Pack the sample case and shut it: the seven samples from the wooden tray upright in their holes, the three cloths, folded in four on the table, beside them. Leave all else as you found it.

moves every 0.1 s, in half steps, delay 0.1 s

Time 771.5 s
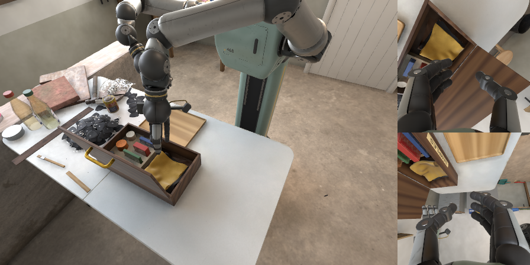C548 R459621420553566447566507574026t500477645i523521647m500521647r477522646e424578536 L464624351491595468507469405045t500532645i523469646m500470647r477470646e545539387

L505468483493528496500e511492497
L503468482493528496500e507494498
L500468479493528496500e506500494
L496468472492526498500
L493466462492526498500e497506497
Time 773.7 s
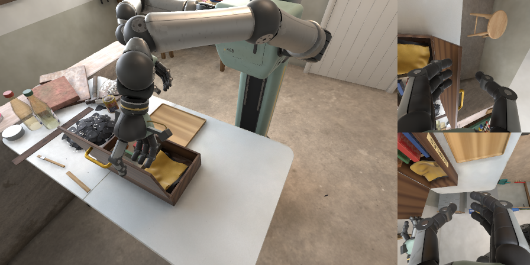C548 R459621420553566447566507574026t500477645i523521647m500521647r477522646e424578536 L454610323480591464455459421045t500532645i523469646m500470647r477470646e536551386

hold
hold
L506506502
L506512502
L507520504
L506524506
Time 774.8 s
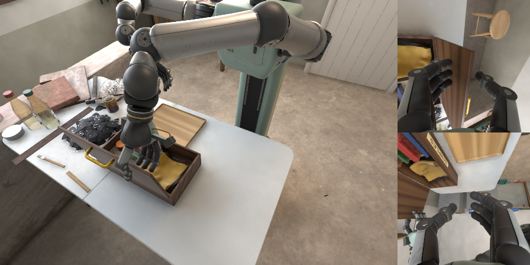C548 R459621420553566447566507574026t500477645i523521647m500521647r477522646e424578536 L455619324480591465455459421045t500532645i523469646m500470647r477470646e539551381

L508502507
L509498511
L511496512
L510494514
L512494516
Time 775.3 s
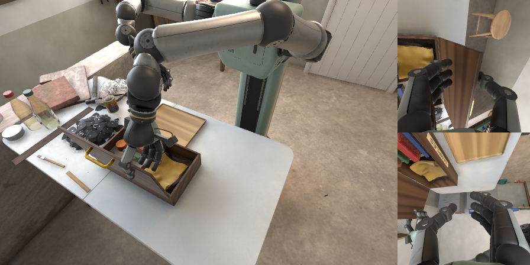C548 R459621420553566447566507574026t500477645i523521647m500521647r477522646e424578536 L456620326480591464455459421045t500532645i523469646m500470647r477470646e541550380

L512494516
L512494514
L512496514
L514496517
L514496517
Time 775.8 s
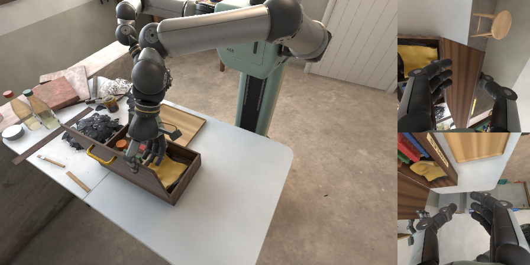C548 R459621420553566447566507574026t500477645i523521647m500521647r477522646e424578536 L458619330480591464455459421045t500533645i523469646m500470647r477470646e545547378

L512498516
L510498514
L510498514
hold
Lt500499500
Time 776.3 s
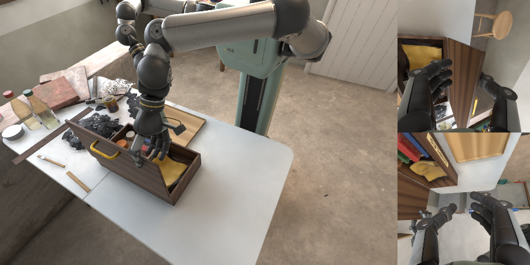C548 R459621420553566447566507574026t500477645i523521647m500521647r477522646e424578536 L460619334480591465455459421045t500533645i523469646m500470647r477470646e548545377

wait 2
L504498501
Lt500499500i500501500m500502500r500501500
R501496498503500503500 L507498504i500505500m500505500r500505500
R497494495505500506500 L508498509t500500501i500508500m500508500r500508500
R495492490506498506500 L511498512t500501500i500511500m500511500r500511500
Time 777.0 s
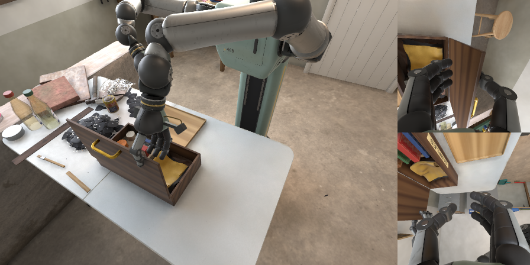C548 R459621420552567448566507575026t500477645i523521647m500521647r477522646e424577535 L461619335480591465455459420043t500532645i523470646m500471647r477471646e549545377

R491490489508496507500 L512498514t500498500i500499500m500499500r500499500
R489490488508496509500 L514500517t500494499i500498500m500498500r500498500
R489490488508498509500 L513500519t500486497i500502499m500502499r500501499
R491490489508498509500 L513500521498500501500t500486497i500505499m500505499r500505499
R491490489508498509500 L515500521
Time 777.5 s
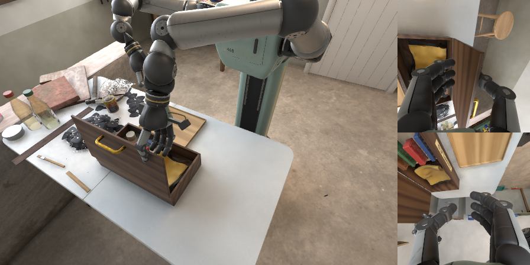C548 R456619417549574454564506577026t500477645i523521647m500521647r477522646e423572528 L463619339480591465455459421034t500528644i523475646m500476646r477476646e552543376

R491490489510498509500 L515502519498500501500t500493498i500504499m500505499r500505499
R491490489510498509500 L515502521498500501500t500495499i500504499m500505499r500504499
R491492487508496509500 L516504522498500501500t500503503i500500501m500501501r500500501
R491492487508496509500 L516504522497500503500t500505503i500498501m500498501r500498501
R491490487508498509500 L515506521t500500501i500500501m500500501r500500501
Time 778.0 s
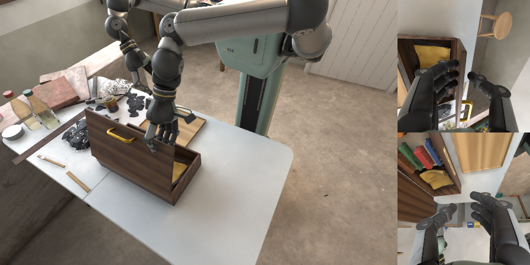C548 R452617414544581461562505579026t500477645i523521647m500521647r477522646e423566519 L466620344479590462456457422016t500517642i523482645m500483646r477482645e555541375

R491490487510498509500 L515506521498500501500t500493498i500504499m500504499r500504499
R491492487510498509500 L515508519495500503500t500491497i500505499m500506498r500505499
R492492485508498509500 L515510521493500504500t500492498i500505499r500505499
R494492484508498509500 L515510521492500506500t500505502i500499501m500498501r500499501
R494492484510496509500 L515510521492500506500e506494502
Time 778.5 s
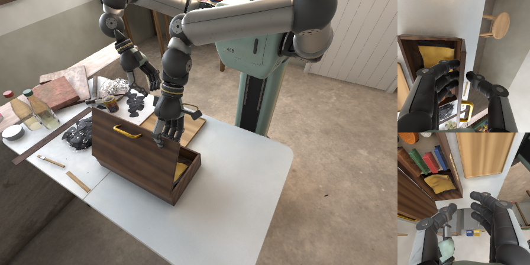C548 R449615410538587469560503580026t500477645i523521647m500521647r477522646e425559509 L469622350476588458457452424010t500513642i523484645m500485645r477484645e558541373

R496494484510496509500 L515512519490500505500
R498494485508498509500 L515512519490500505500
R499494483508498509500 L513512519492500506500
R498496480508498509500e522470456 L513512519492500506500
R500498479508498509500e526466456 L514514517492500506500
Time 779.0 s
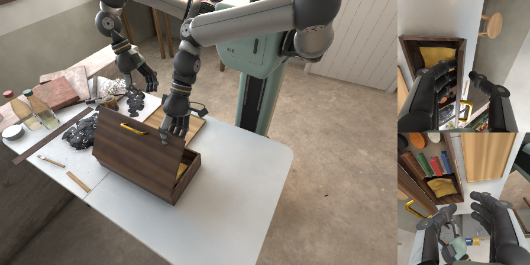C548 R447614406532592477557501582026t500477645i523521647m500521647r477522646e428552498 L472626355472582451459443428020t500519644i523482647m500482647r477482647e560539374

R501496482508496509500e528468456 L514514517490500505500
R503496482508496509500e528470454 L513516519491500503500
R503498482508498509500e530472455 L511516518493500504500
R504498480508498509500e531474453 L512518516492500506500
R504498480508498509500e533476452 L512518516490500505500
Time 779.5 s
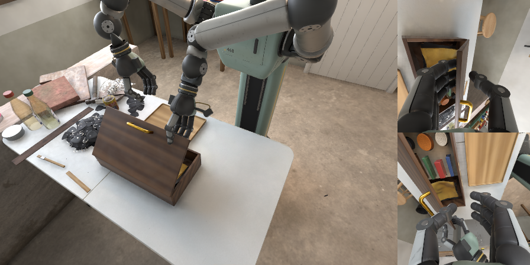C548 R446614400524596486555499584026t500477645i523521647m500521647r477522646e437542486 L475630360467576444462435434020t500519645i523482647m500481647r477482647e557540375

R503500482508498509500 L512518516490498505500
R503500482508498509500 L510520516490498505500
R503500482510496509500 L510518516490500505500
R504500480510496509500e540484450 L509516513492502506500
R506500481508498509500e544484453 L509514511492500506500i500501500r500501500e478502516
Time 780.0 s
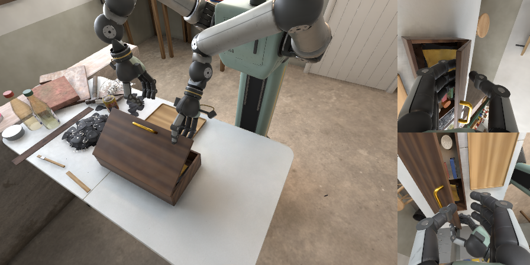C548 R446614396517598493553496585026t500477645i523521647m500521647r477522646e444539476 L477635364464570438466428439020t500519645i523482647m500481647r477481647e552541378

R506498481508498509500e543488455 L507514511493500504500e476496524
R505498483508496509500 L505512510493500504500m500501500e475496526
R503500482508496509500 L506510508494500505500e478496523
R503502482508498509500 L506510506495500503500
R505500483508498509500 L505506506m500501499r500502499
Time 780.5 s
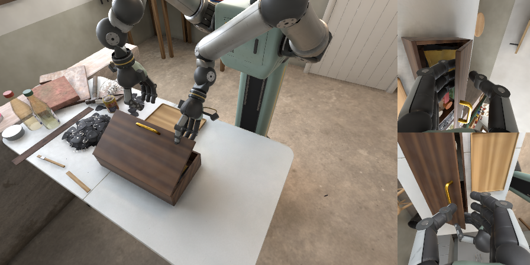C548 R447614390510600502551494586026t500477645i523521647m500521647r477522646e455535465 L479639366461564433469423445020t500519645i523481647m500481647r477481647e547540384

R504500487506498506500 L505506506498500501500
R505498489505498506500 L505504504m500501499
hold
R502498501 Lm500501500
hold
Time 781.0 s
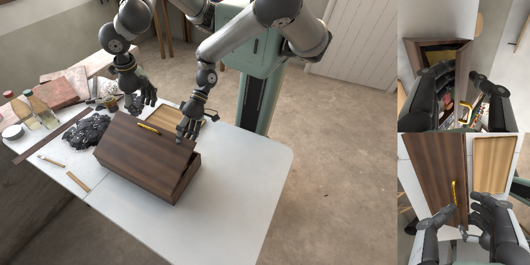C548 R447614387504600507550492586026t500477645i523521647m500521647r477522646e463536457 L479641367460562432470421446020t500519645i523482647m500482646r477482646e544540385

Lr500502500
Lm500502500
R501504496502500501500
R500510492
R500516485502500499500
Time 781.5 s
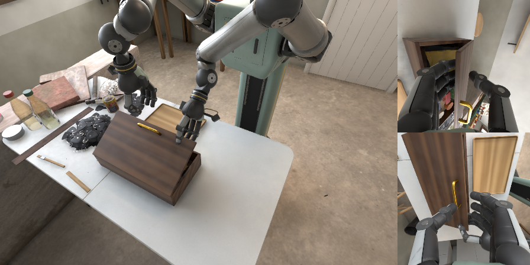C548 R447615386504600507550492586026t500477645i523521647m500521647r477522646e464536456 L479641367461562432469421446020t500519645i523482647m500482647r477482647e544540385

R497520482
R497522482502500499500 Lr500502499
R498524485502500499500
R500524487502500499500
R500524492502500499500 Lm500501499
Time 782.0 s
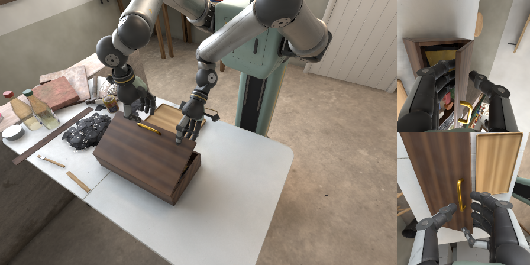C548 R446620381506599510550489586026t500477645i523521647m500521647r477522646e467542449 L479641367461562432469421446020t500519645i523482647m500482647r477482647e544540385

R501524496502500499500
R500524500
R501526502
R503526503
R505526506
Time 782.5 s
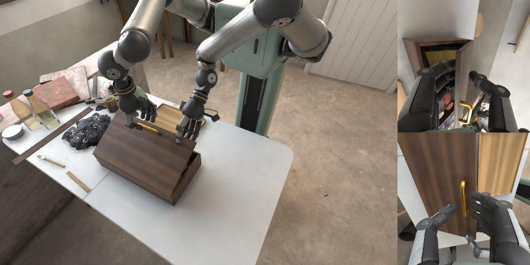C548 R446627380507599512550487586026t500477645i523521647m500521647r477522646e467546446 L479641367461562432469421446020t500519645i523482647m500482646r477482647e544540385

R505526506
R504520507
R504514507
R503508505 Lm500501500
R503502503
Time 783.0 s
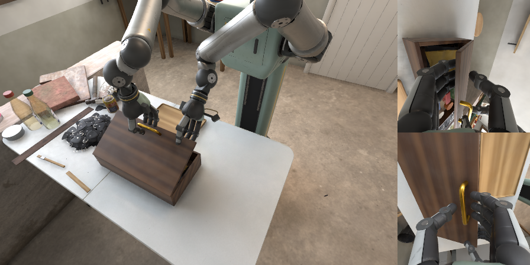C548 R446634381506599512550487586026t500477645i523521647m500521647r477522646e463548447 L479641367461562432469421446020t500519645i523482647m500482646r477482647e544540385

hold
Lr500501499
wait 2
Rt500504500i500496500m500497500r500497500 Lr500501500
Rt500506500i500495500m500495500r500496500
Ri500495500r500496500
Rt500506500i500494500m500495500r500496500 Lr500502500
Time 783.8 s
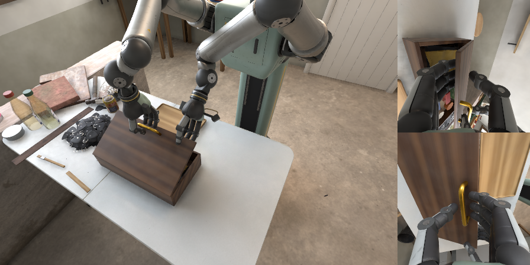C548 R447634381506599512550487586020t500481645i523518647m500518647r477519646e462549447 L479641367461562432469421446020t500519645i523482647m500482646r477482646e544540385

Rt500506500i500495500m500495500r500496500
Rt500506500i500494500m500495500r500496500
Rt500506500i500494500m500495500r500496500 Lm500502500
Rt500500499i500494500m500495500r500496501
Ri500494499m500495500r500496500
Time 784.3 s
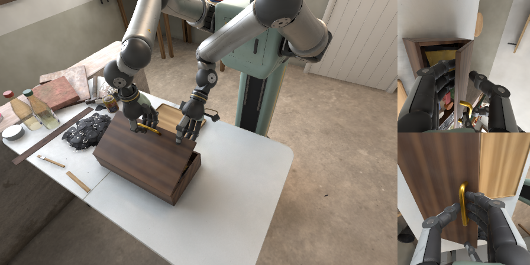C548 R447634381506599512550487586007t500487646i523510647m500512647r477514646e462549447 L479641367461562432469421446020t500519645i523482647m500482647r477482647e544540385

Ri500499499m500495500r500495500
Rm500494500r500494500
Rm500499500r500495500
Ri500499500m500498499r500497500 Lm500501500
Rt500506498i500496499m500496498r500498499
Rt500512495i500493497m500492496r500495497
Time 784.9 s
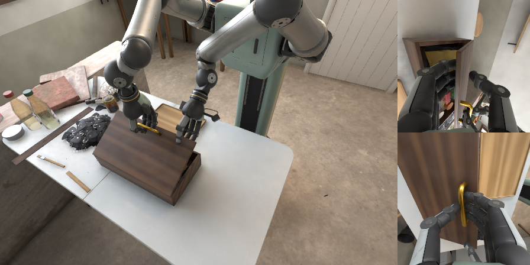C548 R447634381506599512549487586005t500485645i523509647m500508647r477508647e462549447 L479641367461562432469421446019t500519645i523482647m500482647r477482647e544540385

Rt500516493i500491496m500490496r500493496
hold
Lm500499500r500499500
Ri500495498 Lr500499500
Rr500496499
Rt500510496
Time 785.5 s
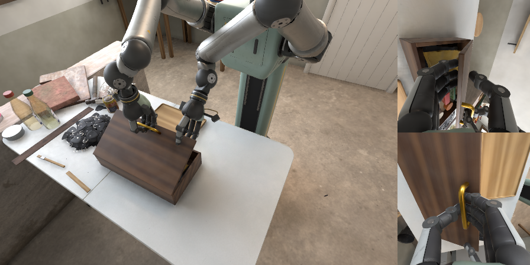C548 R446635381506599512549487586000t500491643i523503645m500503645r477504645e462549447 L479641367461562432470421446019t500519645i523482647m500482647r477482647e544540385

L501498502
Ri500496499m500495498
Rt500510495m500494497r500496498
hold
Rt500511495
hold
Rm500495499r500497499
Rt500509496i500497499
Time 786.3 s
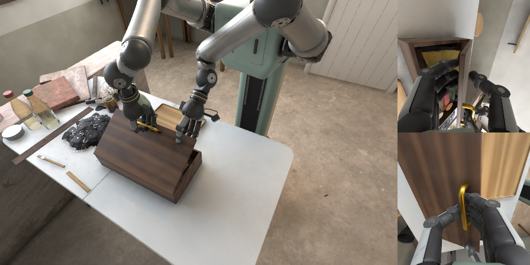C548 R447634381506599512549487586000t500493642i523501644m500501645r477502644e462549447 L479641367461562432469421446020t500519645i523482647m500482647r477482647e544540385

Rm500494498r500496499
Rt500510496
Rt500511495 L503496505t500504500i500496500m500496500r500496500
Ri500496499m500490495 L506492508t500507500i500493500m500493500r500493500e497490516
L510488514t500509500i500490500m500491500r500491500e498478529
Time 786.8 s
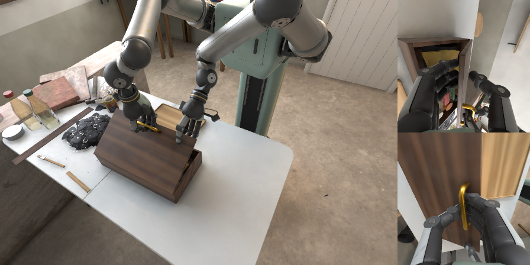C548 R447634381506599512549487586000t500493643i523501645m500505648r477501645e462549447 L479641367461562432469421446021t500520645i523482647m500481647r477482647e544540385

L515482519i500493500r500493500e502476528
Rr500496498 L518480524t500505500e507480519
L522482523502500499500
L525484522
L525484520502500499500
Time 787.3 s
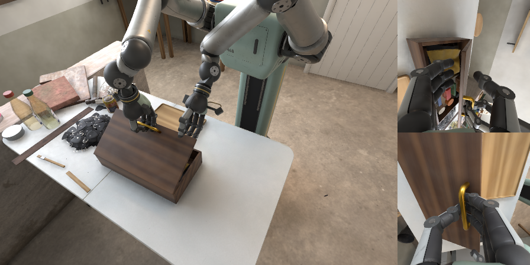C548 R447634381506599512549487586000t500493643i523500645m500505648r477501645e462549447 L483637372461562432469422446038t500529645i523473647m500473647r477473647e546534391

L524484518503500497500e517498484
L522486511505498497500
R503498503 L522488504507498496500
R505500506 L525488501508500494500
R506502508 L527488500508502494500
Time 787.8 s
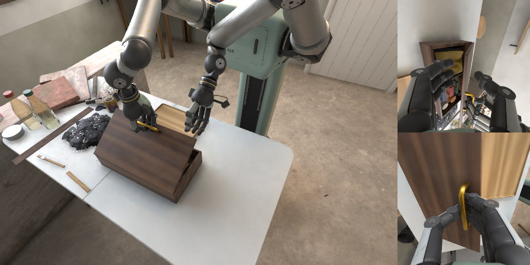C548 R447634381506599512550487586000t500493643i523500645m500505648r477501645e462549447 L489633375463566435468425442039t500530645i523473647m500472647r477472647e551531389

R505506510498500501500r500497499 L528490498507500496500
R507508511 L533490495510500495500
R507510512498500501500 L533490493510500495500
R509512513498500501500 L535490490510500495500
R509512513496500501500 L533492489508500494500
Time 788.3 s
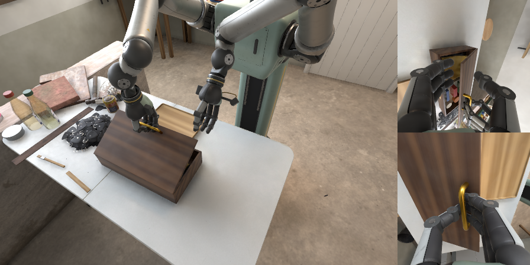C548 R448637383506599510549488586000t500494643i523500645m500505648r477500645e458549450 L497631374466573441464432436039t500530645i523473647m500472647r477472647e563529382

R509514513495500503500 L533490487508500494500
R509514513 L533490487510500495500
R509514513498502501500 L531490486510500495500e551502478
R509514511495502503500m500488495 L530492484508500494500
R507516511 L526490485507498496500
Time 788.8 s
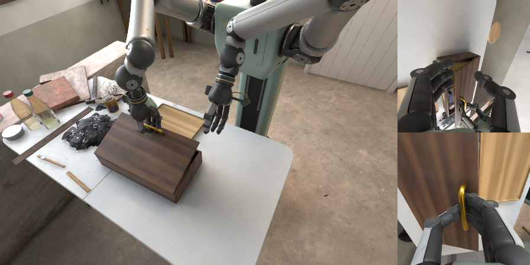C548 R449642385504600507550491586000t500494643i523499645m500505648r477500645e453550454 L506629370470580448461440430039t500530645i523473647m500472647r477472647e577529375

R507516511498500501500 L526490485509496497500
R507516511498500501500t500511495 L526490483511494497500
R507514511495500503500 L524490482511494497500
R506514508 L524490484509494497500
R506514508498500501500i500498499 L526490485509494497500
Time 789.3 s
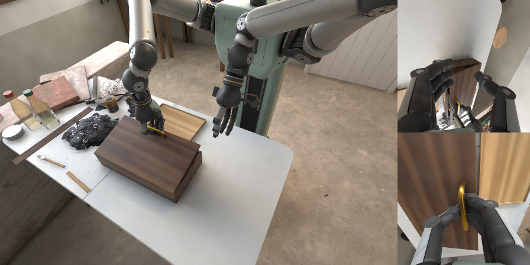C548 R450647387502600504550495586000t500494643i523499644m500506648r477500644e448551458 L512627365474586455461448424039t500530645i523473647m500472647r477472647e590531371

R506512508498500501500 L526490483509494497500
R506510508498500501500 L524490482509496497500
R504510507498500501500r500498499 L524490482509496498500e533508493
R505510506498500501500 L524490484509494498500e530506497
R505510506 L524490484509494497500
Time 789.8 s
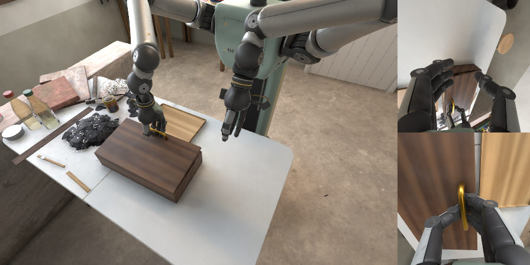C548 R451651389501600502550498586000t500494643i523498644m500506648r477499644e446553459 L519625360479590462464457417039t500530645i523473647m500472647r477472647e601534368

R505508506498500501500 L524490482511494497500
R503506505 L523490480511494497500
R503506505 L525490480509494497500
R503504505 L522490484507496498500
R503502505 L516492488507498498500
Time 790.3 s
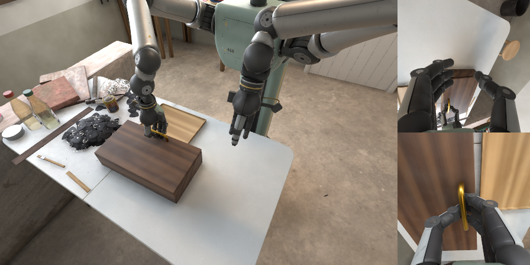C548 R452654389500600500550500586000t500494643i523498644m500506648r477499644e445554460 L525623355483594470468466412039t500530645i523473647m500472647r477472647e609537367

R503502505 L509494492504498499500
R501502502
R501502502 L501498502
hold
hold
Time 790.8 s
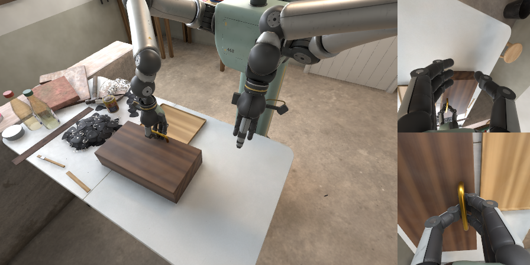C548 R452655389500600500550500586000t500494643i523498644m500506648r477499644e444555459 L528622353484595473469469410039t500530645i523473647m500472647r477472647e612538366

hold
hold
hold
L497498503
hold
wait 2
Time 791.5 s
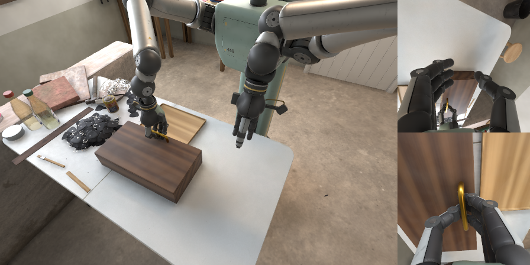C548 R452655389500600500550500586000t500493643i523498644m500506648r477499644e444555459 L527622353484595473469469410039t500530645i523473647m500472647r477472647e611538366

Rt500508497m500490496
Rt500503499i500499500m500497499r500499500
Rt500499500i500501500m500501500r500501500
hold
Ri500502500m500501500r500501500
Rt500499499m500502500r500502500
Rt500497500i500504500m500504500r500504500
Rt500493501i500510501m500509500r500510501
Rt500488502i500515502m500512499r500514502
Rt500485502i500516502m500514498r500516502
Rt500484501i500516501m500518498r500516501
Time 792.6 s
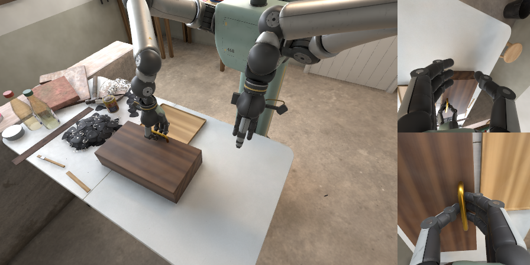C548 R452655389500600500550500586012t500485644i523510646m500515647r477511646e444555459 L527622353484595473469469410039t500530645i523473647m500472647r477472647e611538366

Rt500485501i500515501m500513500r500515501
Rt500491500m500507501
Rm500501501
Rt500499500
hold
Rt500501500
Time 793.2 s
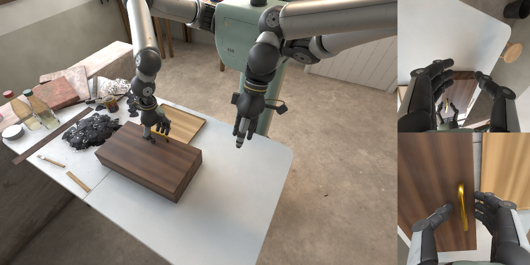C548 R452655389500600500550500586040t500470645i523527647m500528647r477528647e444555459 L527622353484595473469469410039t500530645i523473647m500472647r477472647e611538366

R501496502
hold
R499496502
hold
hold
R501498502
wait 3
R499486504t500497500i500504500m500503500r500503500
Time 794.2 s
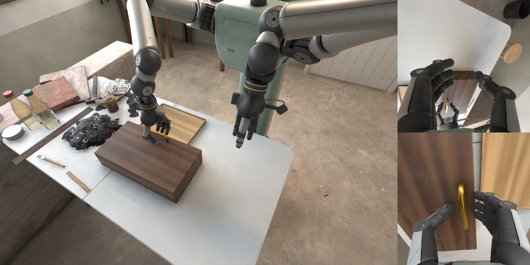C548 R452655389500600500550500586040t500470645i523527647m500528647r477528647e444555459 L527622353484595473469469410039t500530645i523473647m500472647r477472647e611538366

R499474504t500493500i500507500m500506500r500507500
R501460502t500490500i500510500m500510500r500510500
R503452503t500488500i500511500m500511500r500511500
R500448506496500499500t500488500i500512500m500512500r500512500
R500450513494500498500t500487500i500512500m500512500r500512500
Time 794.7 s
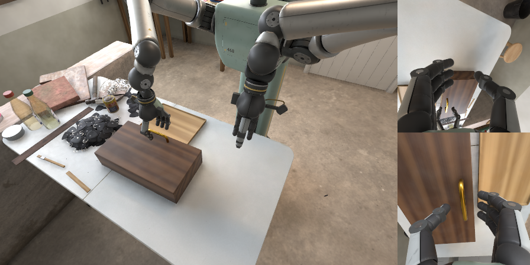C548 R452647390500600500550500586056t500462645i523536647m500536647r477536647e445551461 L527622353484595473469469410039t500530645i523473647m500472647r477472647e611538366

R499452523494502498500t500487500i500512500m500512500r500512500
R500452529495502496500t500487500i500512500m500512500r500512500
R500452535493502496500t500487500i500512500m500512500r500512500e487476550
R500456540493502496500t500488500i500510500m500510500r500510500
R500462542493502496500
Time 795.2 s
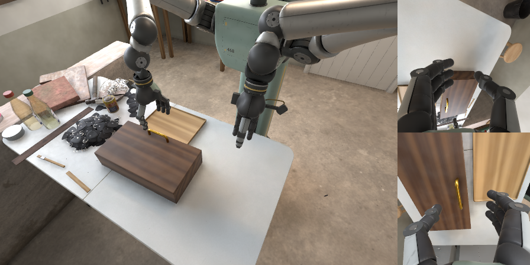C548 R452634395503600494552504586092t500445645i523554647m500554647r477554647e442544473 L527622353484595473469469410039t500530645i523473647m500472647r477472647e611538366

R495468543495504496500
R494470542495504496500t500498499 L499498502
R496474541495502496500t500500499
R494476542492502498500
R492476546492502498500
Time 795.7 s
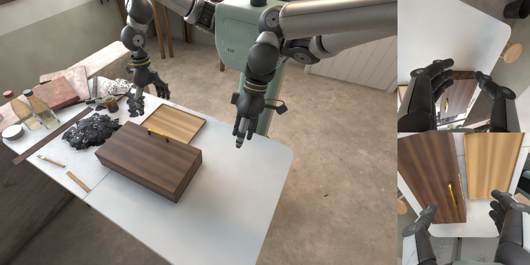C548 R451626406506599488554507584105t500438645i523560647m500560647r477560647e437541488 L527622353484595473469469410039t500530645i523473647m500472647r477472647e611538366

R490476547493502496500
R489480549495502496500
R487482550495502496500
R486484552495502496500
R484486554493502496500e492514567
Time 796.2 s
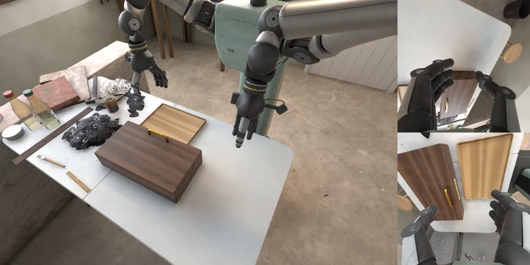C548 R448620418508598482556511582104t500438645i523560647m500560647r477560647e433544506 L527622353484595473469469410039t500530645i523473647m500472647r477472647e611538366

R484490554494504498500
R488494547494502498500
R491498535
R495498517
R499498504500502500500
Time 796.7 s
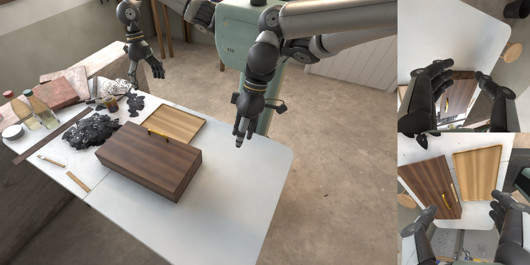C548 R444618431511597476558514581104t500438645i523560647m500560647r477560647e431548523 L527622353484595473469469410039t500530645i523473647m500472647r477472647e611538366

hold
hold
hold
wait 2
R504498501
hold
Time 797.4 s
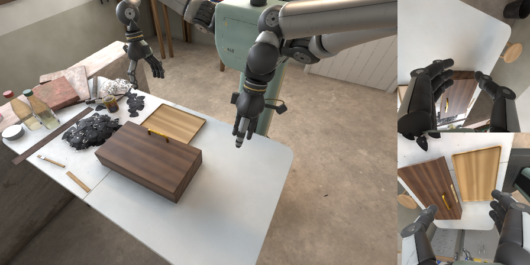C548 R443618431510597476558514580104t500438645i523560647m500560647r477560647e431549523 L527622353484595473469469410039t500530645i523473647m500472647r477472647e611538366

hold
hold
hold
hold
hold
